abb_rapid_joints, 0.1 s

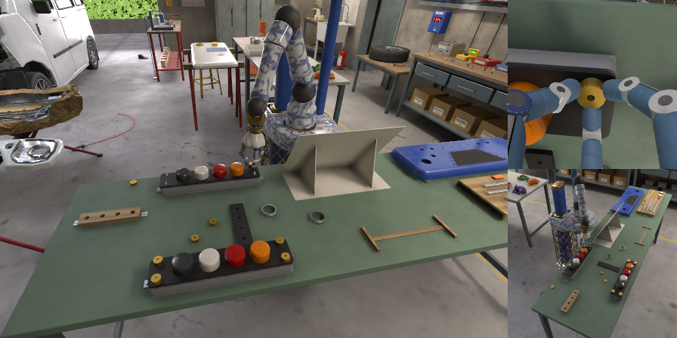R joints 56 22 5 131 -8 23 -107, 277 -283 68, 3 -7 -100, 46 89 -5, 18, tips 0 -20 147, 16 9 146, -12 6 146. Torso joints 584. Base. Camera 1220 -479 700, -81 17 -57, 20 98 1
MoveAbsJ [56.4,22.3,5.3,131.4,-8.5,22.5,-106.7], vmax, fine, tool0;
g_MoveTo 18.3;
Set_thumb [0.0,-19.9,146.8];
Set_index [15.8,8.7,145.8];
Set_middle [-11.9,6.3,146.3];
Set_torso [584.3];
Set_base [0.0,0.0,0.0];

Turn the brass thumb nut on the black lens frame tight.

MoveAbsJ [49.7,22.2,-2.1,131.6,-1.0,22.7,-83.5], vmax, fine, tool0;
g_MoveTo 3.0;
Set_thumb [0.0,-8.4,141.8];
Set_index [3.9,3.0,140.0];
Set_middle [0.7,-0.8,138.8];
Set_base [-0.1,0.2,0.0];
